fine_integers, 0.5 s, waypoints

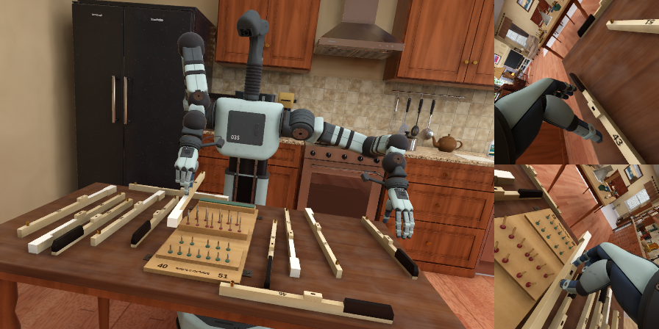R 507 -94 137, -2 -1 -100, 100 10 -2, 20, tips 13 16 104, 13 59 105, 5 37 58, -8 30 54. L 405 507 69, 0 0 -100, -99 -12 0, 81, tips 13 10 103, 18 -89 104, 3 -89 105, -11 -90 102. Base. Camera 1284 152 410, -97 -11 -23, -13 99 10
50657,-9380,13667,-21057,-23177,358,1954,1266,1568,10445,1262,5877,10494,502,3687,5822,-818,2968,5444,40466,50686,6880,23529,-20780,-37,8060,1264,1032,10331,1774,-8901,10426,336,-8950,10526,-1055,-9012,10209,0,0,0

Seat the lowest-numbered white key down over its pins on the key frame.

50900,-8303,12995,-21927,-22256,278,479,1376,3151,10062,1483,4240,10050,495,3693,5820,-820,2967,5454,40490,50530,6975,23537,-20795,-54,8060,1262,1029,10332,1774,-8900,10427,336,-8949,10526,-1055,-9013,10209,-18,12,2
